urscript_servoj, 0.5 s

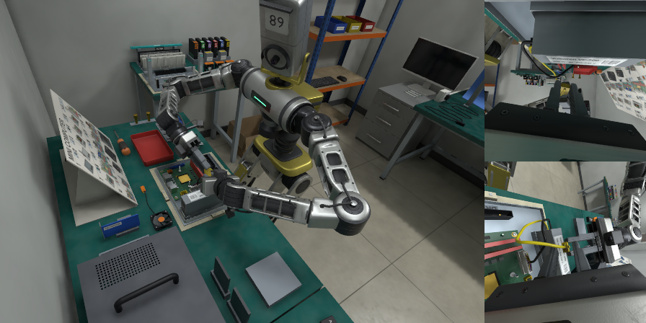R joints 65 32 -74 104 -63 55 -136, 352 63 147, -31 81 -49, -1 51 86, 28. L joints 70 67 -85 117 135 -48 98, 354 103 136, -10 -87 -49, 98 -18 12, 17. Torso joints 372. Base. Camera 677 675 777, -47 -60 -64, -84 52 13
servoj([1.1410, 0.5645, -1.2931, 1.8199, -1.1063, 0.9589, -2.3693]) # right
rq_move(190) # right
servoj([1.2302, 1.1756, -1.4811, 2.0393, 2.3583, -0.8413, 1.7153]) # left
rq_move(215) # left
set_torso([0.372])
set_base([0.000, 0.000, 0.0000])

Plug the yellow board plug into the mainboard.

servoj([1.1503, 0.5523, -1.3238, 1.8187, -1.1084, 0.9295, -2.3685]) # right
servoj([1.2289, 1.1756, -1.4811, 2.0389, 2.3589, -0.8406, 1.7139]) # left
rq_move(255) # left
set_base([0.000, 0.000, 0.0001])
